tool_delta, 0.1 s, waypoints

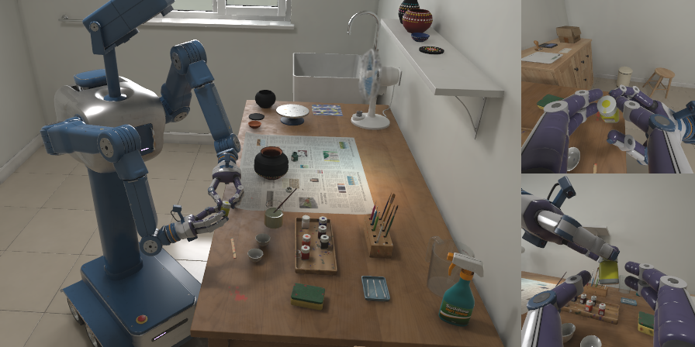R -108 819 1190, 91 -37 15, 9 -18 -98, 48, tips 0 -33 145, 12 32 146, -12 32 146. L -93 784 1199, 3 35 -94, -100 -1 -4, 20, tips 0 19 146, 12 -15 146, -12 -20 147. Camera 1028, 1 50 87, 100 -1 0

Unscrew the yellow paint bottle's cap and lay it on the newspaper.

R500500500t500499500i500500500m500500500 L500500500501500499484t500494498i500501499m500508498
